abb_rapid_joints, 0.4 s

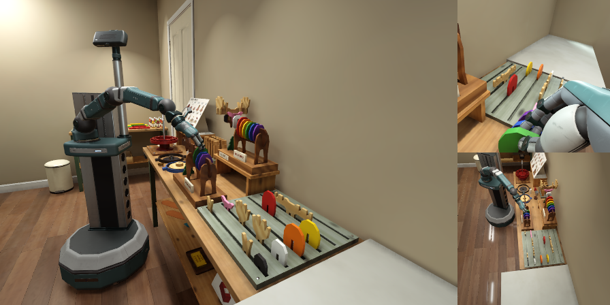R joints -59 55 47 32 43, 448 714 1013, -21 44 -87, 90 44 0, 4, tips 15 36 124, 24 55 125, 7 56 125. Torso joints 574. Base. Camera 1420 781 1254, -96 6 -26, 6 100 3
MoveAbsJ [-59.1,54.7,47.1,32.2,42.8], vmax, fine, tool0;
g_MoveTo 4.5;
Set_thumb [14.7,36.3,123.9];
Set_index [23.8,55.5,125.3];
Set_middle [6.6,56.1,125.1];
Set_torso [573.9];
Set_base [0.0,0.0,0.0];

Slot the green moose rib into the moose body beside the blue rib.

MoveAbsJ [-59.1,54.9,47.1,32.1,42.8], vmax, fine, tool0;
g_MoveTo 11.5;
Set_thumb [14.7,32.0,124.1];
Set_index [23.9,59.6,125.4];
Set_middle [6.8,60.1,125.3];
